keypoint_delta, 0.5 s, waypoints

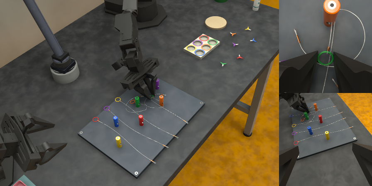R -246 626 465, 65 58 49, 57 6 -82, 66. L -19 805 755, 28 93 -23, -64 1 -77, 19. Camera 819, -5 72 69, 100 7 0

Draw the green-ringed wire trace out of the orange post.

R500500500500500500500500500 L478481529504500505493500488
